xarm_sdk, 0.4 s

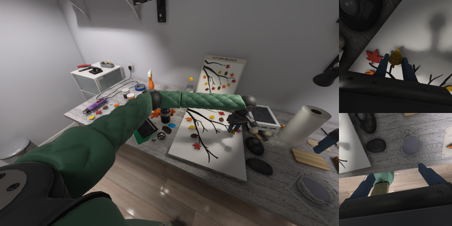R 523 -424 1040, 0 0 -100, 0 -100 0, 110. L 745 -171 820, 0 0 -100, -51 86 0, 33. Base. Head 21 41. Camera 141 24 1397, 70 27 -66, 35 -93 -1
right.set_servo_cartesian([523.2, -424.2, 1040.1, 179.9, 0.0, -0.2])
right.set_gripper_position(850)
left.set_servo_cartesian([745.3, -170.6, 819.6, 179.9, 0.1, -149.6])
left.set_gripper_position(252)
base.move(0.0, 0.0, 0.0)
head.move(20.8, 40.7)

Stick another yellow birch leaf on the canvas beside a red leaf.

left.set_servo_cartesian([744.9, -169.7, 798.4, 179.9, 0.1, -149.1])
left.set_gripper_position(175)
